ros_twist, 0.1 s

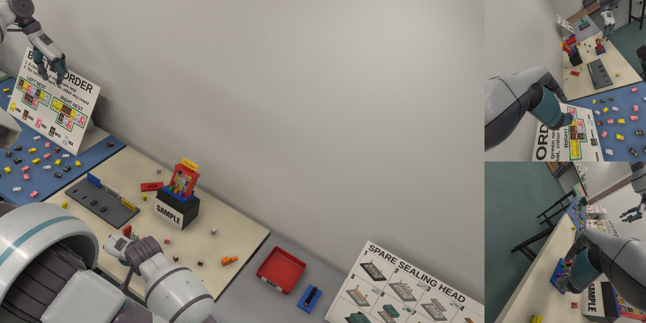R 399 -54 77, 42 7 -90, -1 100 7, 28, tips 21 24 153, 22 92 155, 9 54 93. L 674 564 328, -1 0 -100, -26 96 0, 16, tips 22 -32 153, 23 -84 154, 9 -54 93. Base. Camera -224 -643 1274, 69 30 -66, 53 -83 17

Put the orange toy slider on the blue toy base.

right_twist: {linear: {x: -0.021, y: -0.147, z: -0.008}, angular: {x: -0.14, y: 0.26, z: 0.64}}
right_gripper: {position: 0.029}
right_thumb: {thumb_x: 0.000, thumb_y: 0.000, thumb_z: 0.000}
right_index: {index_x: 0.000, index_y: 0.000, index_z: 0.000}
right_middle: {middle_x: 0.000, middle_y: 0.000, middle_z: 0.000}
left_twist: {linear: {x: 0.000, y: 0.000, z: 0.000}, angular: {x: 0.00, y: 0.00, z: 0.00}}
left_gripper: {position: 0.017}
left_thumb: {thumb_x: 0.000, thumb_y: 0.000, thumb_z: 0.000}
left_index: {index_x: 0.000, index_y: 0.000, index_z: 0.000}
left_middle: {middle_x: 0.000, middle_y: 0.000, middle_z: 0.000}
cmd_vel: {linear: {x: 0.000, y: 0.000}, angular: {z: 0.00}}
